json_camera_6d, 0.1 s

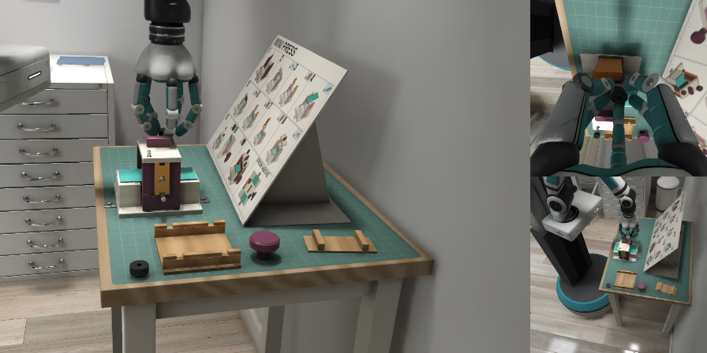R -177 -88 1006, -8 93 35, 83 26 -50, 31, tips 0 -23 147, 22 -7 146, 14 19 146, -14 19 147, -22 -7 146. Base. Camera 411, 7 -93 -35
{"arm": {"position": [-0.177, -0.088, 1.006], "rotation": [0.554, -0.251, 0.794, 0.829, 0.255, -0.498], "gripper": 0.031, "thumb": [0.000, -0.023, 0.147], "index": [0.022, -0.007, 0.146], "middle": [0.014, 0.019, 0.146], "ring": [-0.014, 0.019, 0.147], "little": [-0.022, -0.007, 0.146]}, "base": [0.000, 0.000, 0.000]}

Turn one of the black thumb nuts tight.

{"arm": {"position": [-0.178, -0.085, 1.008], "rotation": [0.568, -0.246, 0.785, 0.819, 0.260, -0.512], "gripper": 0.025, "thumb": [0.000, -0.018, 0.146], "index": [0.019, -0.006, 0.146], "middle": [0.012, 0.016, 0.146], "ring": [-0.011, 0.015, 0.147], "little": [-0.018, -0.006, 0.146]}, "base": [0.000, 0.000, 0.000]}
